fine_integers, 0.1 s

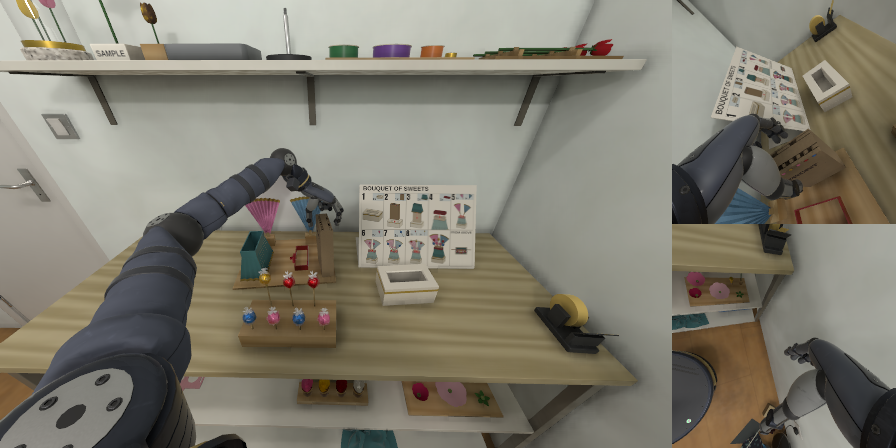R 331 -380 166, -41 11 -91, 88 -24 -42, 96, tips 15 -12 123, 21 106 124, 4 106 125, -13 107 122, -28 104 102. L 612 429 198, 1 1 -100, -72 69 0, 67, tips 15 -6 124, 24 -88 125, 6 -88 125, -10 -40 66, -21 -39 60. Base. Head 34 32. Camera 125 50 568, 70 48 -52, 56 -83 0
33104,-38010,16589,-22028,-16864,3749,9600,1494,-1207,12305,2111,10567,12423,395,10634,12532,-1255,10670,12162,-2815,10437,10222,61187,42851,19766,-12248,28829,134,6736,1507,-557,12432,2365,-8802,12543,582,-8785,12531,-980,-4021,6627,-2139,-3899,5998,0,0,0,5962,5507

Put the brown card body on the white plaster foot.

33093,-38010,16592,-22028,-16865,3748,9600,1492,-1200,12307,2112,10562,12425,393,10631,12533,-1256,10666,12164,-2816,10434,10224,61202,42851,18351,-12242,28822,113,6762,1519,-541,12431,2374,-8803,12541,585,-8799,12530,-990,-4033,6554,-2113,-3882,5982,0,0,-1,5941,5511
